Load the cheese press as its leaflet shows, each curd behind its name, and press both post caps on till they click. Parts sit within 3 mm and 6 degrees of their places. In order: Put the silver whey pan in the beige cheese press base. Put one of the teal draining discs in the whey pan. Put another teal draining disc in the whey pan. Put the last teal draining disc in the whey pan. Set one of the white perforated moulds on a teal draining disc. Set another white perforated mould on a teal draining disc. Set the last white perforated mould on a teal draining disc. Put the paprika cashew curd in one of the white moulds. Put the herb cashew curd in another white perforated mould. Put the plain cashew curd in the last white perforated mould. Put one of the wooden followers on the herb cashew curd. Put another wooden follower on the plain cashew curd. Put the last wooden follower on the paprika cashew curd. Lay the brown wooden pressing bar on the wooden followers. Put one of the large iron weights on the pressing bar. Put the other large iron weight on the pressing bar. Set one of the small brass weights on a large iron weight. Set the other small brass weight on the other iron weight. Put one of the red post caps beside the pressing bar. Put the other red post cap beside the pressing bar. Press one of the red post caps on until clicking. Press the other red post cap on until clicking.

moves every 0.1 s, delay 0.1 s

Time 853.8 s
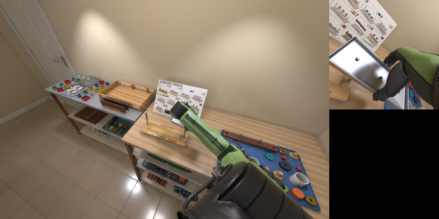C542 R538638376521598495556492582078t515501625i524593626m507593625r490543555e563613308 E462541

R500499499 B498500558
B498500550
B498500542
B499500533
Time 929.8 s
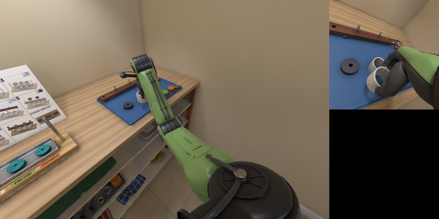C542 R463591391501600499472501596051t515513624i523579625m506579625r490541558e502594327 E462541

R444473476500480501500
R443474476500480501500m501493498r500501499
R442474475500480500500
R444476475500482500500
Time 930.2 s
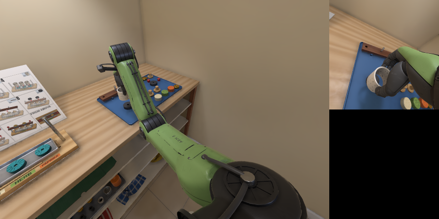C542 R440580381501600499446501584052t515513624i523579625m507579625r490542556e485585324 E462541

R448477476501484501500
R458482480501488501500
R469487485501492501500
R482492491501495501500
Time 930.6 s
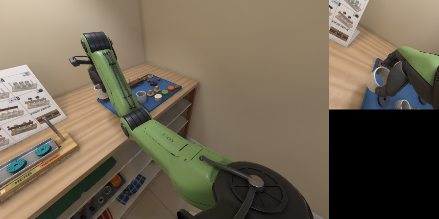C542 R423572373500600500431500573052t515513624i524579625m507580625r490542556e475576319 E462541

R492496496
hold
hold
hold
B500500509
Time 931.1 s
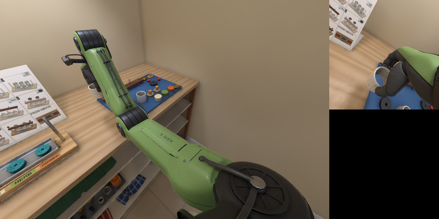C542 R420571372499600501430499571052t515513624i524579625m507580625r490542556e474575318 E462541

R500500499 B500500524
R498500499 B500500543
B500500557
R498500499 B500500566
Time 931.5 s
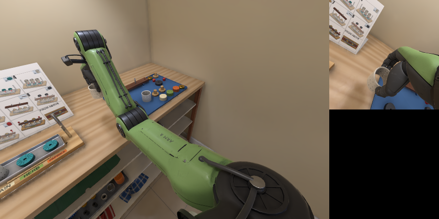C542 R420571371499600500430499571052t515513624i524579625m507580625r490542556e471575317 E462541

B500500569
B500500567
B500500561
B500500549
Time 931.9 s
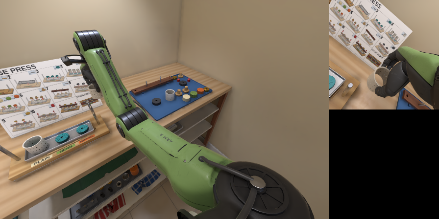C542 R420571371499600500430499571052t515513624i524579625m507580625r490542556e471575317 E462541

R500499500500500500500 B500500534
R501499500 B500500516
R502500500
R502500500
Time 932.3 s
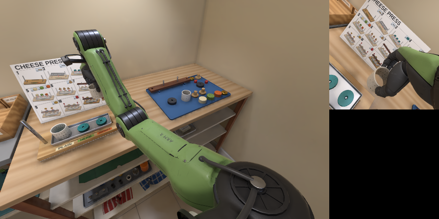C542 R420571372499600500430499571052t515513624i524579625m507580625r490542556e474575318 E462541

R501500500
hold
hold
R496504493500498500500
